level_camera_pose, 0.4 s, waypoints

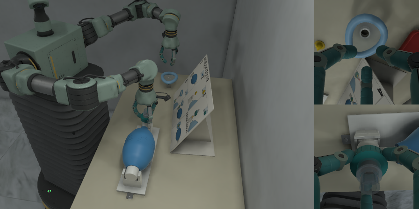R -42 771 870, 0 100 0, -67 0 -75, 44, tips 0 -27 145, 28 17 146, -26 15 146. L 74 718 1265, 0 100 0, 63 0 77, 32, tips 0 24 146, 21 -12 146, -21 -12 147. Base. Camera 881, 0 63 78, 100 -1 0
R489693468500600500433500425044t500500500i500500500m500500500 L518679566500600500563500577032t500500500i500500500m500500500 B500500500

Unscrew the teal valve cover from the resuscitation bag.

R489693467500600500540500408029t500534480i455474465m545477465 L519679566500600500563500577032 B500500499
